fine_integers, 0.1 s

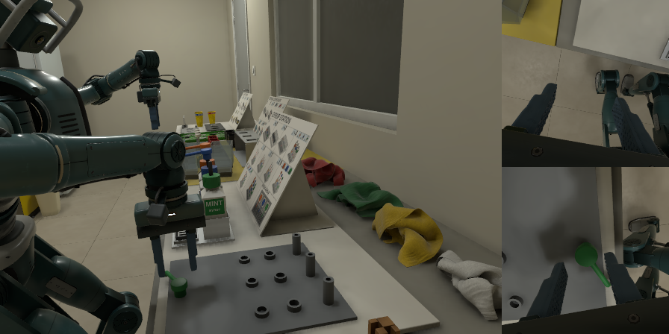R 296 -348 75, 1 -1 -100, -100 7 -1, 44. L 344 286 252, 1 0 -100, -18 -98 0, 65. Base. Camera 241 -903 392, 33 91 -26, 93 -36 -5
29592,-34811,7521,-21367,22983,-196,4404,34381,28638,25209,31273,-2769,95,6511,0,0,0

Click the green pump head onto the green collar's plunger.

29498,-34777,7121,-21382,22970,-196,4404,34381,28638,25207,31271,-2771,88,6511,2,2,1
